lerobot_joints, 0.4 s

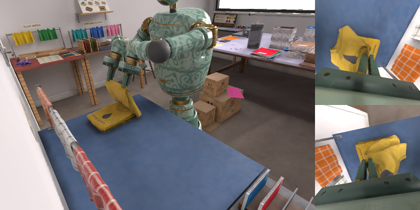R joints 47 25 -44 129 148 154 77, 447 -122 973, 44 6 -89, -88 -14 -45, 7. L joints 97 15 -98 119 100 -115 63, 420 24 971, 43 7 -90, 89 14 44, 7. Torso joints 323. Base. Camera 784 888 1376, -48 -73 -50, -82 57 -4
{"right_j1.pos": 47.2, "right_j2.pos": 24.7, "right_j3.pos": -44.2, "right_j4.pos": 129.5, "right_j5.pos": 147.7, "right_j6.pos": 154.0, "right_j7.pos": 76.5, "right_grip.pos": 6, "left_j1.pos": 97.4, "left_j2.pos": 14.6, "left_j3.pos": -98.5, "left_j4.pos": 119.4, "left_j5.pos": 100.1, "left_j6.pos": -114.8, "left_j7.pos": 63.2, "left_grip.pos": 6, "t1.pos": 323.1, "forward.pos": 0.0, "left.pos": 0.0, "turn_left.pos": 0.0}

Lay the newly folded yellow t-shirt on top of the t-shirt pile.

{"right_j1.pos": 44.8, "right_j2.pos": 21.4, "right_j3.pos": -41.5, "right_j4.pos": 122.2, "right_j5.pos": 149.0, "right_j6.pos": 149.4, "right_j7.pos": 74.1, "right_grip.pos": 6, "left_j1.pos": 92.7, "left_j2.pos": 16.5, "left_j3.pos": -96.8, "left_j4.pos": 114.3, "left_j5.pos": 96.5, "left_j6.pos": -111.2, "left_j7.pos": 54.3, "left_grip.pos": 4, "t1.pos": 323.2, "forward.pos": 0.0, "left.pos": 0.0, "turn_left.pos": 0.0}
